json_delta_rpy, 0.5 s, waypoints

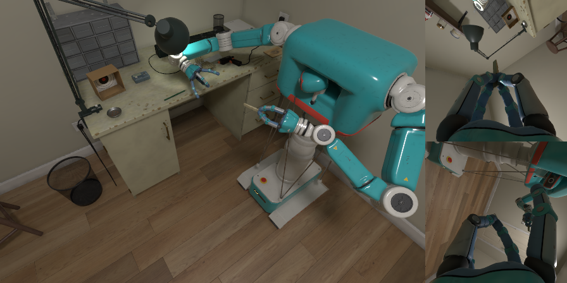R 373 -402 862, -33 85 -40, 35 51 79, 0, tips 0 -8 122, 76 0 122, 0 -1 118, -75 0 122. L 401 -14 994, 48 -87 7, -3 -10 -99, 3, tips 0 8 123, 6 0 123, 0 -9 123, -5 0 123. Camera 881 372 1540, -37 -52 -77, -82 57 1

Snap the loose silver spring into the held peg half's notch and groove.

{"right": {"position": {"x": -24.0, "y": -105.2, "z": -30.0}, "rotation": {"roll": -29.6, "pitch": -14.8, "yaw": 8.9}, "thumb": {"thumb_x": 0.0, "thumb_y": 14.9, "thumb_z": -9.7}, "index": {"index_x": -0.3, "index_y": 0.0, "index_z": 0.1}, "middle": {"middle_x": 0.0, "middle_y": -15.2, "middle_z": -12.0}, "ring": {"ring_x": 0.1, "ring_y": 0.0, "ring_z": 0.1}}, "left": {"position": {"x": -0.1, "y": -0.5, "z": -0.6}, "rotation": {"roll": 0.2, "pitch": 0.1, "yaw": 0.2}, "grip": 0.00, "thumb": {"thumb_x": 2.0, "thumb_y": -23.3, "thumb_z": -17.6}, "index": {"index_x": -30.0, "index_y": -1.0, "index_z": -25.9}, "middle": {"middle_x": 3.0, "middle_y": 37.0, "middle_z": -36.0}, "ring": {"ring_x": 34.9, "ring_y": -1.0, "ring_z": -34.1}}}
